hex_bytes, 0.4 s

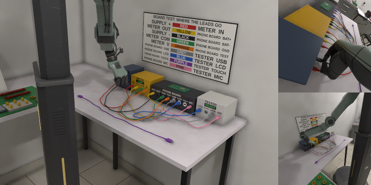R -96 605 1594, -4 97 24, 62 21 -76, 0, tips 22 44 129, 25 62 131, 8 53 81, -13 50 72. Base. Camera 643, 1 38 93, 100 -3 0

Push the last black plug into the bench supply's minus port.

8907DB805800800800FFF8038277EE8067DE7ED8007FF7EC80080F7EC800800800
